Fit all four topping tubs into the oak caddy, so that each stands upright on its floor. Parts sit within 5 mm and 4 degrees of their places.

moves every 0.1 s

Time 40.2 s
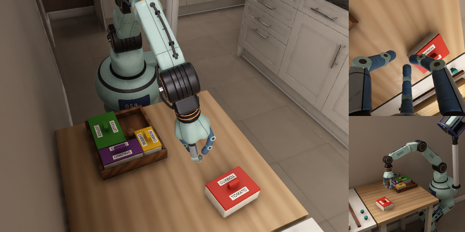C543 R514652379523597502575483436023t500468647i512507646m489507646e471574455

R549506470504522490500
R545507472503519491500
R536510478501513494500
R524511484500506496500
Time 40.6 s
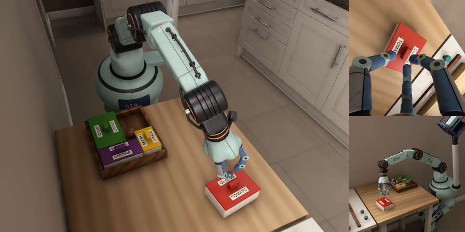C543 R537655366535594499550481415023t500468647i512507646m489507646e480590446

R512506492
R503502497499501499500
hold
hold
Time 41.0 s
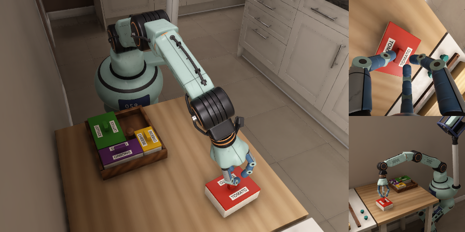C543 R540657364536593498548479415023t500468647i512507646m489507646e481593444

hold
hold
R499506498
R498512497
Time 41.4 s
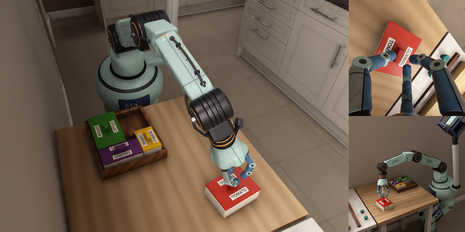C543 R540658364537593497548479415023t500468647i512507646m489507646e481593444

R498515498
R499515499
R500515500
R500513500
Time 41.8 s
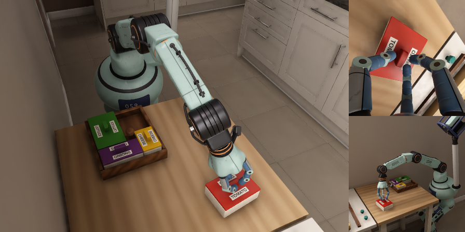C543 R539665363537593498548479415023t500468647i512507646m489507646e481595443

R500508500
hold
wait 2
Rt500505500i496498500m504498500
hold
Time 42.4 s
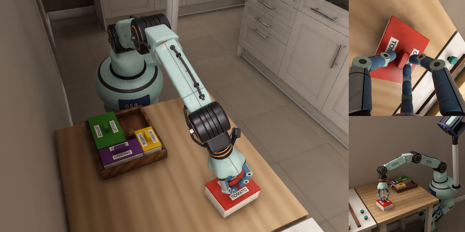C543 R539666363537593498548479415023t500468647i512507646m489507646e481595443

Rt500505500i496497500m504498500
Rt500505500i496497500m504497500
Rt500505500i498498500m504497500
Rt500505500i500500499m504497500
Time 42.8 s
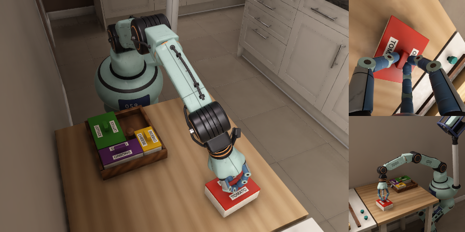C543 R539666363537593497548479415012t500476647i508505647m493504647e481595443

Rt500501500i497498499m502499499
Rt500506497i489494494m509495494
Rt500512494i482489488m516490488
Rt500516493i479488485m520488485
R500497500
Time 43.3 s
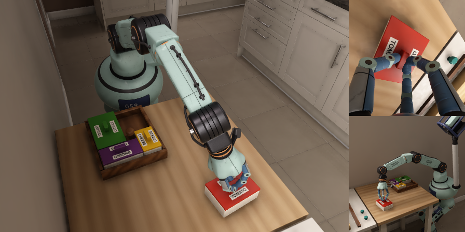C543 R539667363537593498548479415008t500478646i506503646m495503646e481595443

R500486501500501500500
R498473502500504500500
R492460507501510500500t500516493
R485451513501516500500
